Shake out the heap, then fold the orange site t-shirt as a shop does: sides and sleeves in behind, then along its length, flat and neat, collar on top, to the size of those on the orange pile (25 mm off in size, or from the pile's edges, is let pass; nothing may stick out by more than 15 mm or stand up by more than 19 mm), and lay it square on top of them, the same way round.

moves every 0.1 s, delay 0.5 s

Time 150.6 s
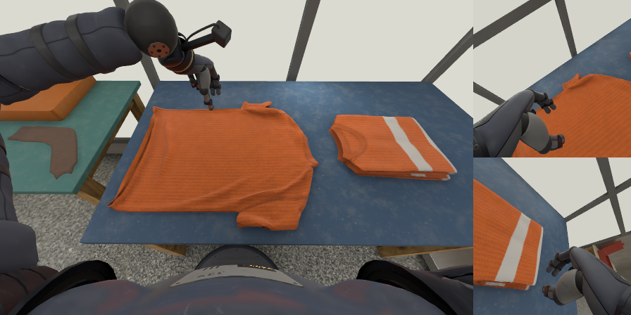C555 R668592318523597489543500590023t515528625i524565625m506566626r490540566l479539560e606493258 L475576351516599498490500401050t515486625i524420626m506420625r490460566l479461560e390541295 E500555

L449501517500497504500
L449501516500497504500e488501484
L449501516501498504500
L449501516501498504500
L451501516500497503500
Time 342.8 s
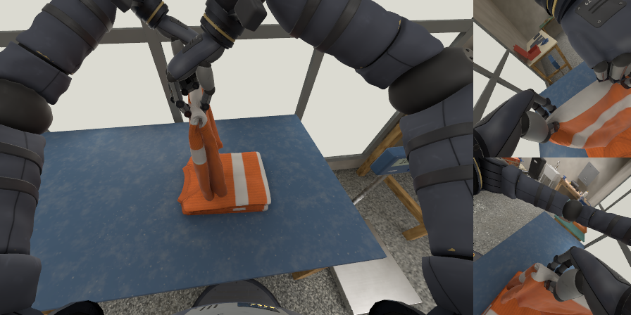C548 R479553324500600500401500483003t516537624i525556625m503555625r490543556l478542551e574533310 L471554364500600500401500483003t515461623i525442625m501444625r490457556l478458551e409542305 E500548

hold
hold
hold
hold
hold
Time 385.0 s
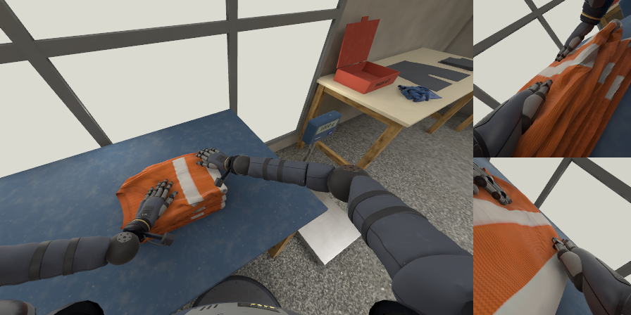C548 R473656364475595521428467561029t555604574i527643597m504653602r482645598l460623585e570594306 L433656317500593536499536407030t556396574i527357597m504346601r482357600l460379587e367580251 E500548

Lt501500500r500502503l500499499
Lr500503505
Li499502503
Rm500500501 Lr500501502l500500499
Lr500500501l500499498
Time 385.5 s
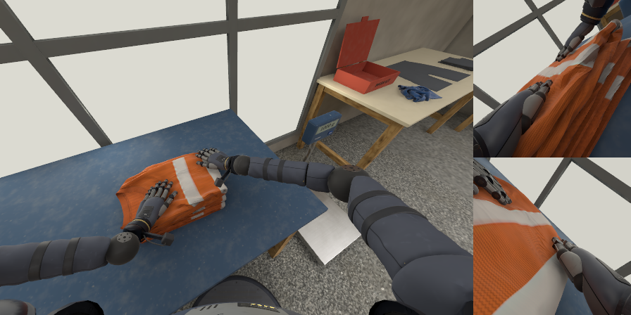C548 R473656364475594521428467561030t555604574i527644597m504653602r482645598l460623585e570594306 L433656317500593536499536407029t554396574i527357597m504346601r482353593l460379587e367580251 E500548

L500502500m500503504r500499500
Ll499499498
Li500502502
Ri499498503
Lm501503503l500498498
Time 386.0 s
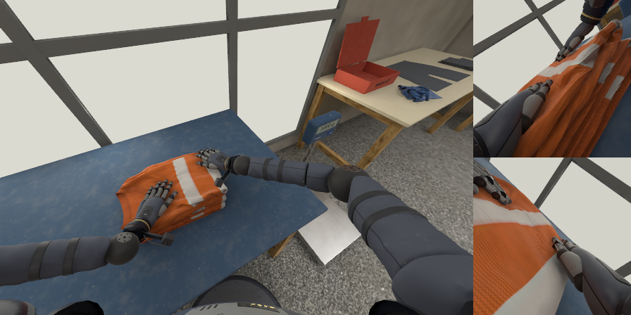C548 R473656364475595521428467561030t555604574i527644597m504654601r482645598l460623585e570594306 L433656317500593536499536407030t556396574i527356597m504346602r482356597l460377586e367580251 E500548

hold
Ri500498501
R500500500i500499500 L500501500l500498498
R500493500i500498501 L500494499
R500483501 L500484499498500500500i499502501r500501500
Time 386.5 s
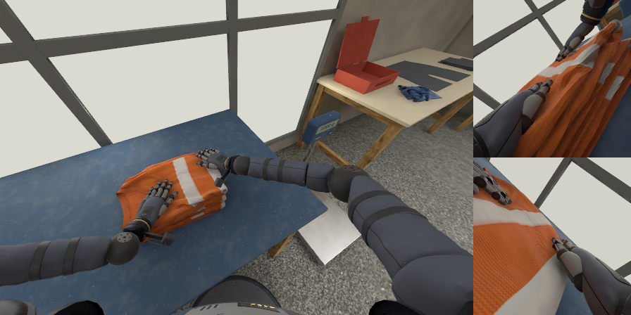C548 R473656364475595521428467561030t555604574i527644597m504653602r482645598l460623585e570594306 L433656317500593536499536407029t556396574i527357597m504347602r482354597l460379587e367580251 E500548

R500470500 L500471500498500500500
R501461499i500501500 L499460501498500500500i500500499m499500500
R503458497499499499500i500502499 L499456504496502501500i500498498m499498498
R506459496498497497500 L498456509494504501500i501499499m499498497
R507460495498495497500e510456510 L497457513494505500500i500499499m500498498
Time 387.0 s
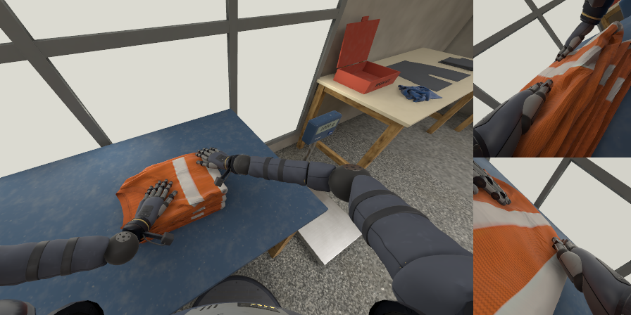C548 R473651364476595521428468561029t555604574i527642598m504653602r482645598l460623585e572592306 L433652316500594535499535406027t556396574i526359599m505349605r482355598l460377585e366578249 E500548

R507461495498494497500i500500499 L496458513494505500500
R507460494498494497500 L497458512493505501500i500499500
R508461494497495498500i500500499 L497459511493505501500
R506468495498496498500 L498466509495505500500
R504477497499497498500i500500501 L499475507496504500500
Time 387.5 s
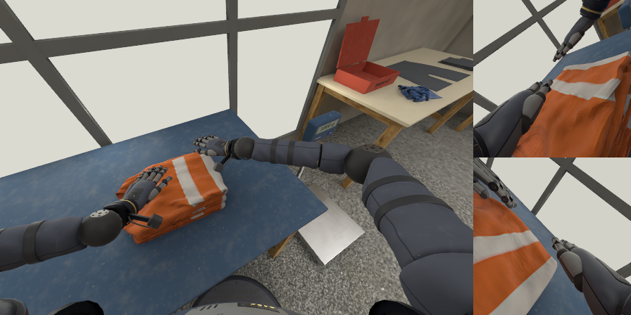C548 R475629362478596518424471558030t555604574i527644597m504653602r482645598l460623585e577575311 L432628320501596526494526404029t556396574i527357597m504347602r482356597l460377585e363566244 E500548

R502488498499498499500 L499487504
L499496501
R500500500i500499500
hold
hold
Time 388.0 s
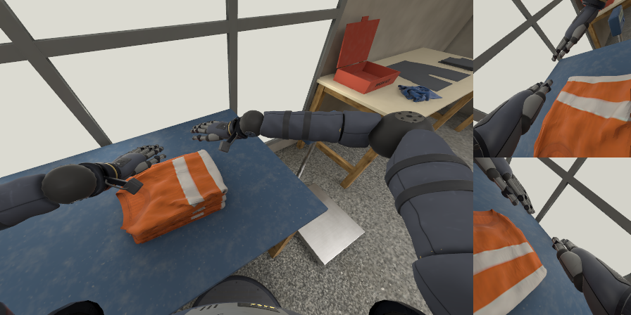C548 R478613359480597514419476553030t555604574i527644596m504653602r482645598l460623585e581558312 L431611325502598517486517403030t556396574i527356597m504347602r482355597l460377585e362560243 E500548

hold
R500502496500497501500e502498500 L499498503497498500500
R501505490500493501500 L497496507493496500500
R502509485500490501500 L496494511489494500500
R501512481500487502500 L495493512487493500500
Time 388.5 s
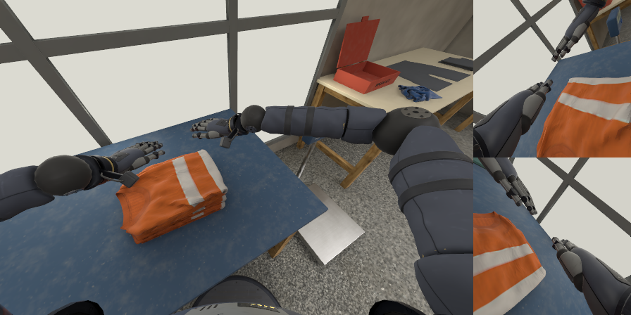C548 R479612359480597513418476553029t555604574i527643597m504653602r482645598l460623585e581557312 L430610325502599517485517403030t556396574i527356597m504347602r482355597l460377585e362560243 E500548

R501512479501485503500 L494491514486493500500e505498526
R501511479501485503500 L493491514485493500500
R501511479500485503500 L493490513486492500500
R501511479500485503500 L494491513486492500500
R501512479501485503500 L493492514486492500500
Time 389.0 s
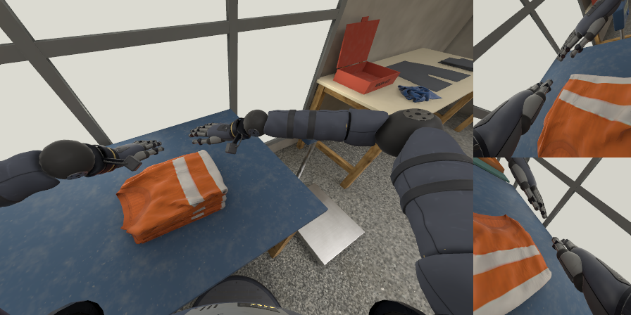C548 R479617352476597510411474538030t555604574i527643596m504653602r482645598l460623585e584559311 L428608329502600500495500400030t556396574i527356597m504347602r482355597l460377585e364561250 E500548

R501512480501485502500 L493492514485493500500
R500512482501486502500e501521495 L493494514485493499500
R498511484500487502500 L494496515486493498500
R497512486499488502500 L493498515486493497500
R497512487499489502500 L493499516486494497500
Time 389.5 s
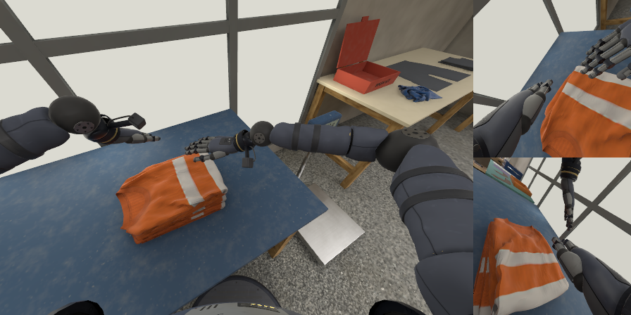C548 R479622341469595504406469514030t555604574i527643596m504653602r482645598l460623585e589570308 L425603335504597475508475403030t556396574i527356597m504347602r482355597l460377585e368560265 E500548

R498512488500489502500 L493499516486494496500
R498512488500489502500 L494499515486494496500
R497513487499489502500 L494499515486494496500
R497513487499489502500 L493499515486493497500
R497512488500489502500 L493500516486493497500
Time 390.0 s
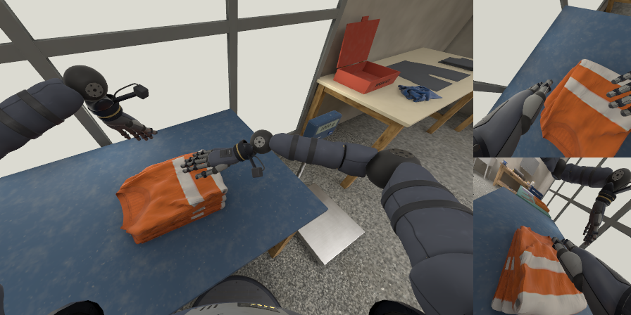C548 R478629332465594495407465490030t555604574i527643596m504653602r482645598l460623585e587582305 L421601342514584448518447417030t556396574i527356597m504347602r482355597l460377585e375559278 E500548

R497512487500489502500 L493500515486494496500
R498512487499489502500 L493500515486494496500
R498513488499490502500e490507500 L493502514486493496500
R498519493500493501500 L495517510489493497500
R498524497500495501500 L496533506493493497500
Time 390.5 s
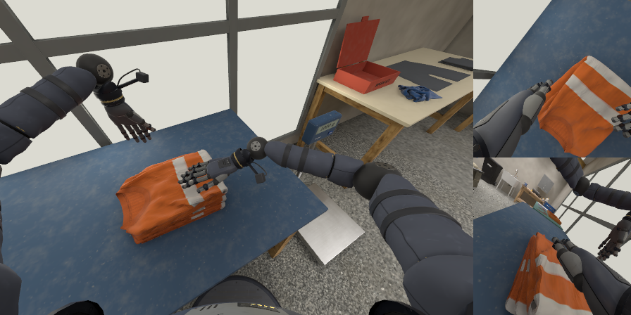C548 R476635325464592488412462472030t555604574i527643596m504653602r482645598l460623585e583590304 L418600349526568432522427435030t556396574i527356597m504347602r482355597l460377585e386559291 E500548

R498522499499497501500 L497534504496494498500
R498516500 L498525503497495499500
R499508500500499500500 L499513501
L500504500
hold
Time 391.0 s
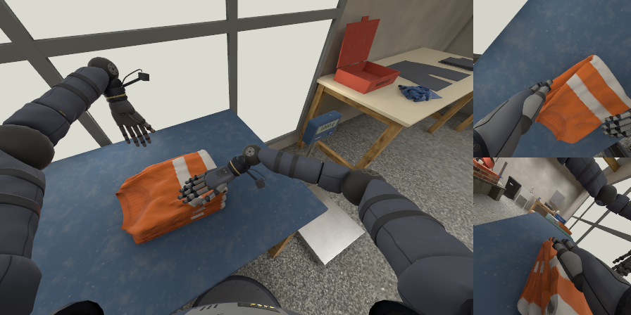C548 R475644320463591481419459459030t555604574i527643596m504653602r482645598l460623585e577596302 L416606355540549423523413456030t556396574i527356597m504347602r482355597l460377585e399562302 E500548

hold
hold
hold
hold
R500499500
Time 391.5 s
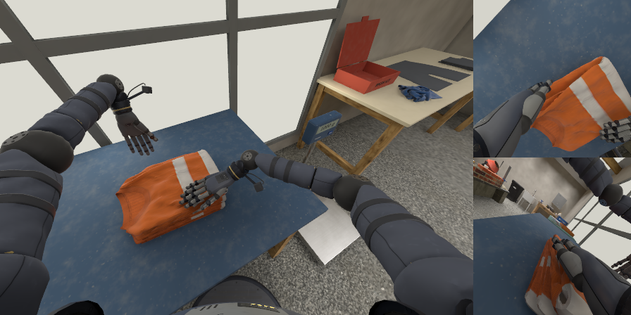C548 R475649320463591480420458458030t555604574i527643596m504653602r482645598l460623585e575599302 L416613356544547423523412460030t556396574i527356597m504347602r482355597l460377585e403565303 E500548

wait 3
R500502500
R500505499
R500508499
R500510500
R500511500
R500511500
